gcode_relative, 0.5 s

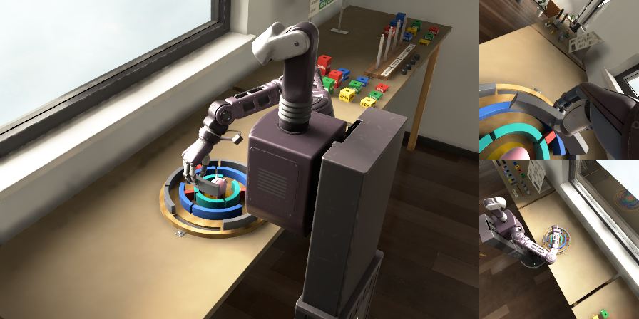R 391 -134 918, 1 2 -100, 26 96 2, 9, tips 12 28 104, 20 49 106, 5 50 106, -8 33 52, -16 31 48. Base. Camera -348 884 1847, 42 -71 -56, -85 -53 3

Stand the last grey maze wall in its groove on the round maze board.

G91 G1 X-34.8 Y63.0 Z-19.2 A-0.2 B-0.1 C18.6 S0.0
